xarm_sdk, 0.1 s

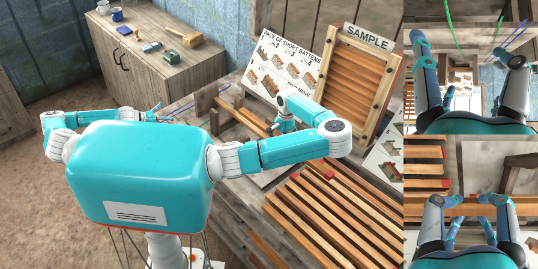R 366 -450 1012, 0 0 -100, 100 4 0, 41, tips 0 -27 122, 27 0 121, 0 27 122, -27 0 122. L 496 94 932, 56 -53 -64, 16 82 -54, 100, tips 0 57 123, 90 0 114, 0 -57 123, -90 0 114. Base. Camera -686 -356 2093, 69 16 -71, 16 -98 -6
right.set_servo_cartesian([365.6, -449.8, 1012.4, -179.8, -0.2, 92.2])
right.set_gripper_position(277)
right.move_thumb(0.0, -27.1, 121.6)
right.move_index(26.6, 0.0, 121.5)
right.move_middle(0.0, 27.4, 121.8)
right.move_ring(-27.1, 0.0, 121.6)
left.set_servo_cartesian([496.2, 94.0, 931.6, -139.6, 33.2, -166.2])
left.set_gripper_position(675)
left.move_thumb(0.0, 57.0, 122.9)
left.move_index(90.0, 0.0, 113.8)
left.move_middle(0.0, -56.6, 123.2)
left.move_ring(-89.6, 0.0, 114.2)
base.move(0.0, 0.0, 0.0)

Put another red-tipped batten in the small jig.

right.set_servo_cartesian([405.5, -404.1, 1013.6, -180.0, -0.3, 92.3])
right.set_gripper_position(178)
right.move_thumb(0.0, -18.2, 118.1)
right.move_index(12.6, -1.0, 116.4)
right.move_middle(0.0, 13.0, 115.9)
right.move_ring(-13.1, -1.0, 116.6)
left.set_servo_cartesian([496.0, 94.1, 931.5, -139.6, 33.1, -166.2])
left.set_gripper_position(673)
left.move_thumb(0.0, 56.5, 122.7)
left.move_index(94.0, 0.0, 110.2)
left.move_middle(0.0, -56.3, 123.0)
left.move_ring(-93.2, 0.0, 111.3)
